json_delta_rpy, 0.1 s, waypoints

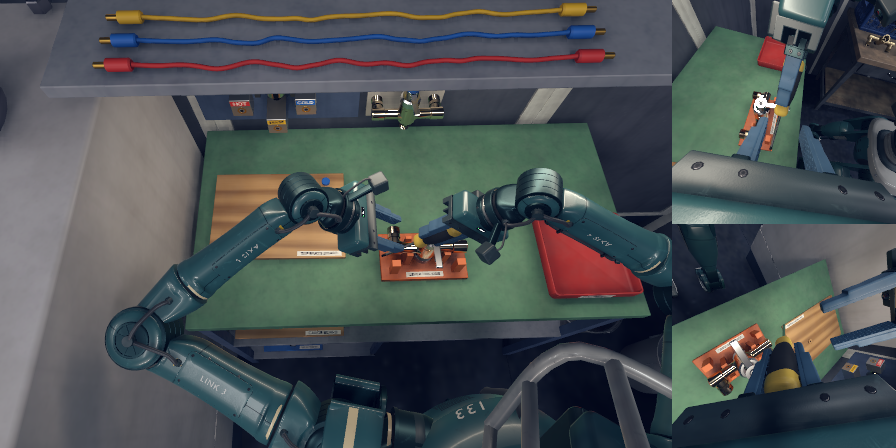R 411 116 278, -9 56 -82, 1 83 56, 29. L 390 188 305, 16 -72 -68, -98 -21 0, 45. Base. Camera 88 240 994, 40 7 -91, 19 -98 1

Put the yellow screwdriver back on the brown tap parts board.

{"right": {"position": {"x": -6.4, "y": 3.2, "z": -6.5}, "rotation": {"roll": 4.4, "pitch": -3.5, "yaw": 7.9}, "grip": 0.00}, "left": {"position": {"x": 3.4, "y": -17.7, "z": -17.0}, "grip": 0.38}, "base": {"forward": 0.0, "left": -0.1, "turn_left": 0.0}}
